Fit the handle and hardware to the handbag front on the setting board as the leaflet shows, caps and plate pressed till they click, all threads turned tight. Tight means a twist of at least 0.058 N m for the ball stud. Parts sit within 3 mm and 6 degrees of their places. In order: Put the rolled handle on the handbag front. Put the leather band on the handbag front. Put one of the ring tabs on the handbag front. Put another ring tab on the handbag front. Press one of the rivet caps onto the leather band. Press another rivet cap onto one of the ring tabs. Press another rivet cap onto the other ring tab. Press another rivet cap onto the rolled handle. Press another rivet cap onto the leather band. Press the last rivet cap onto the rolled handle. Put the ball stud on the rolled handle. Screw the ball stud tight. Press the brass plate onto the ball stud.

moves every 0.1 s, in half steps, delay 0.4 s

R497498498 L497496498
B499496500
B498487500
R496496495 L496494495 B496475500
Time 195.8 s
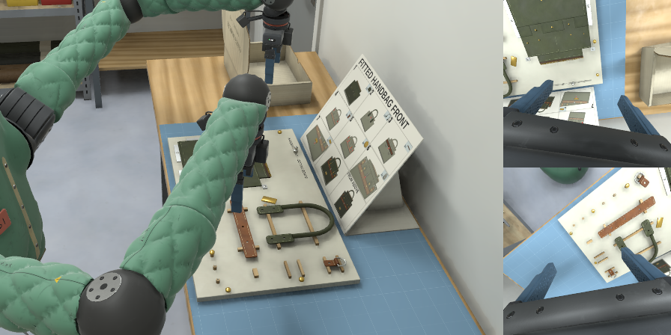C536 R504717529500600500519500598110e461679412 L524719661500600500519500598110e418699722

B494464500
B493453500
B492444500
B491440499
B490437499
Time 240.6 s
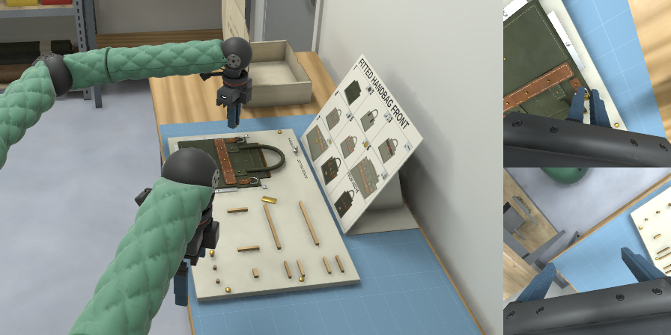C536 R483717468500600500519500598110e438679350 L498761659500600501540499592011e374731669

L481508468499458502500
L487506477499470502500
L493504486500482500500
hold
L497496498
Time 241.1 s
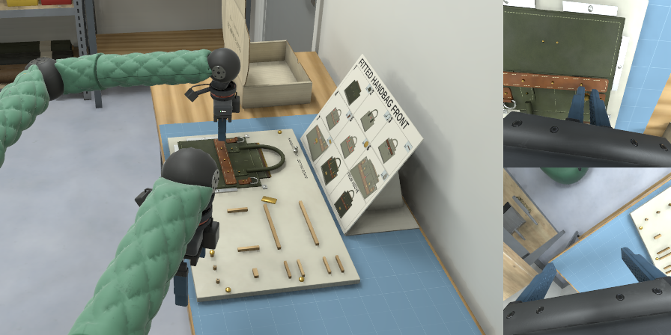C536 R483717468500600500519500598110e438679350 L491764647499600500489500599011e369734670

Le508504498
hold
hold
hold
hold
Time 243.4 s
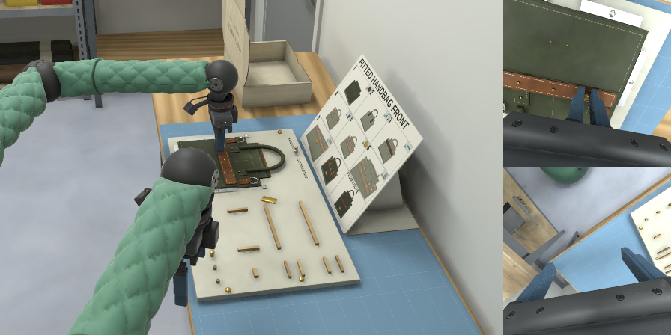C536 R482717467500600500519500598110e439679350 L490770645500600501481499598011e368735669

L497498501
L498496499
L497496498
L497496498
hold
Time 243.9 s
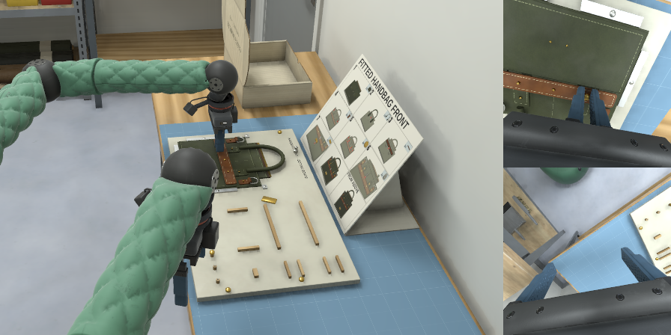C536 R483718468500600500519500598110e439679350 L490770645499600500481500598011e368735669

L497496498500500500516
hold
hold
hold
L498494499
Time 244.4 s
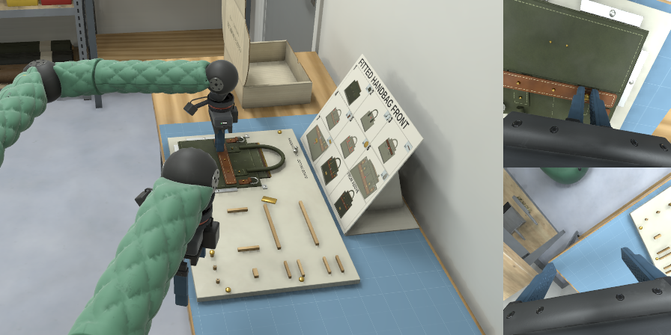C536 R483717468500600500519500598110e438679350 L490770645500600500481500598011e368735670

L498484499
L498472499
L505458503
L515452510
L539464524
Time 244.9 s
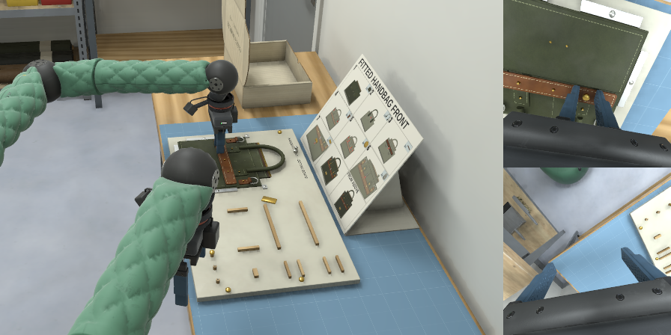C536 R483717468500600500519500598110e438679350 L490769645499600500481500598027e368735670

L566478539
L576492548
L574498547
L576496548499500497500
L573496549
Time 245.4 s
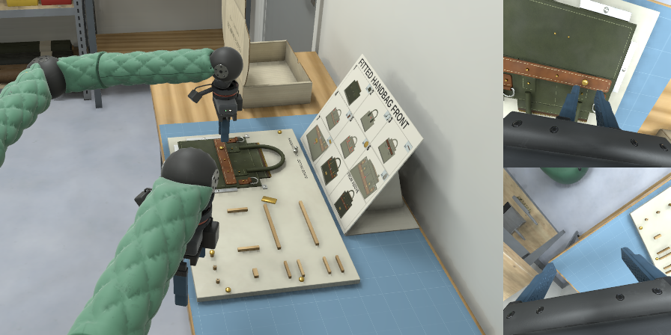C536 R483717467500600500519500598110e438679350 L499760651499600500481500598027e376728669

L573500549
L574504547
L563510539e576458469
L545514530
L529512522
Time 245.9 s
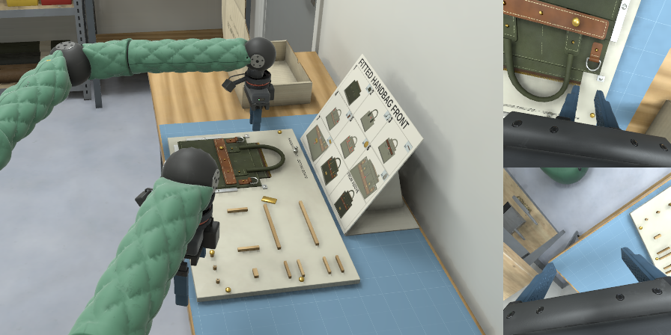C536 R483717468500600500519500598110e438679350 L518761663499600499481501598027e394716664

L517514514
L507508504
hold
hold
hold
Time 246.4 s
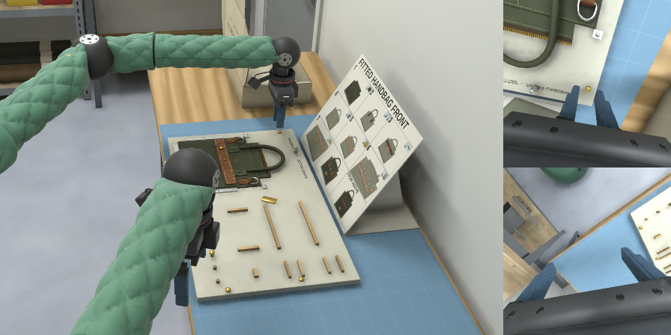C536 R483717468500600500519500598110e438679350 L532765672500600499481501598027e405710659

L497504498
L497514498
L494518498
L494518498
L497514498
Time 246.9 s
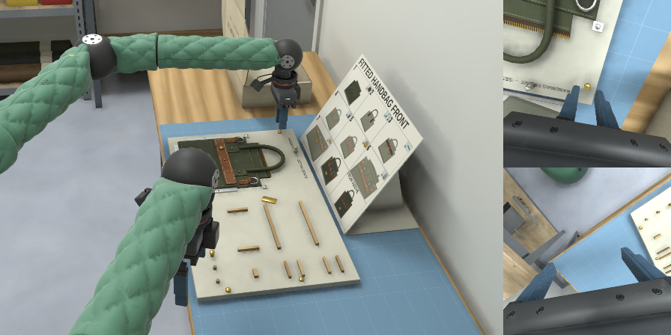C536 R483717467500600500519500598110e438679350 L533767672500600500481500598027e406710659

L498508499e517506492
Le517504492
hold
hold
L497496498
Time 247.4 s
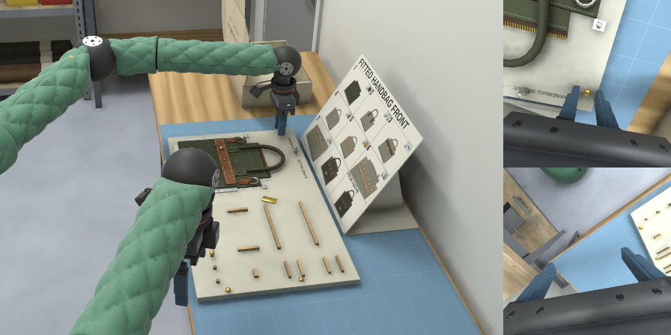C536 R483717468500600500519500598110e438679350 L533772672500600500481500598027e405712659

hold
hold
L497496498501500498473
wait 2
L498494499
hold
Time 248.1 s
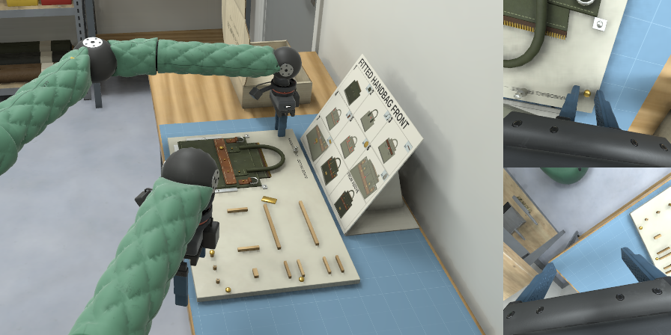C536 R483717468500600500519500598110e438679350 L532772672500600500481500598027e405713660

hold
L497490498
L497478498
L494464498
L492450497
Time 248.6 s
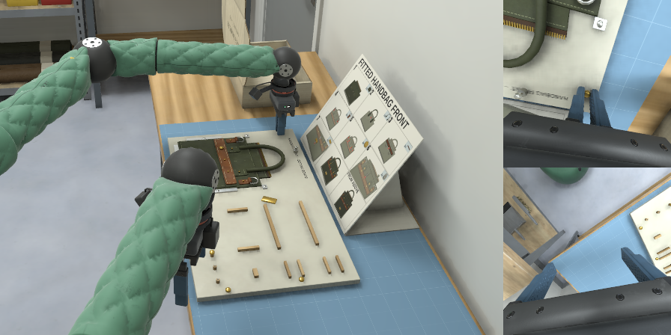C536 R483717468500600500519500598110e438679350 L533772672501600500481500598011e405713660

L474450488
L446460473
L426478467
L417490466499500502500
L412498463
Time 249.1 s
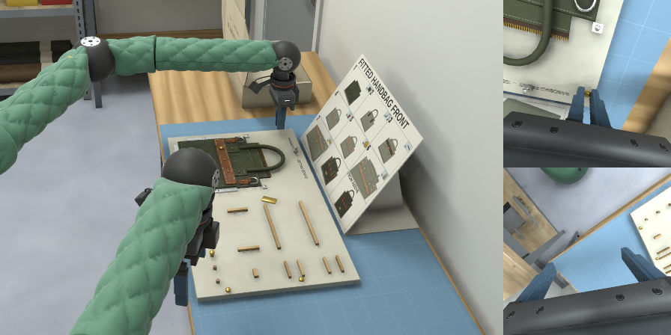C536 R483717468500600500519500598110e438679350 L530763671501600500481500598011e402712661

L416500461
L423504464
L438510471
L452514478
L468514486
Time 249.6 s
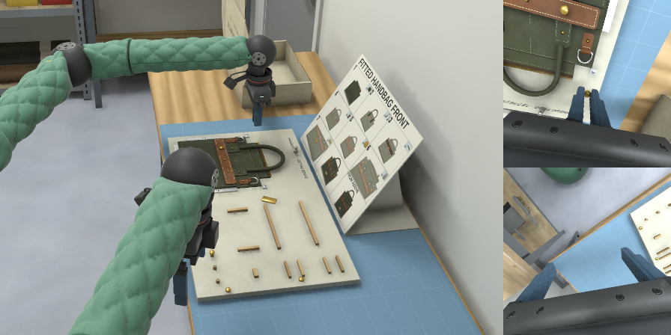C536 R482717468500600500519500598110e438679350 L511761663501600501481500598011e382723668

L481510492
L489502495
hold
hold
hold
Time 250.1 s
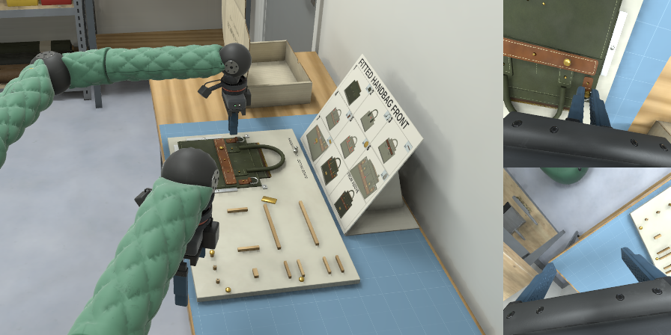C536 R483717468500600500519500598110e438679350 L498765657500600500481500598011e373729669

L498508499
L500518500
L500516500
L498510499e511500498
L497506498e511504498
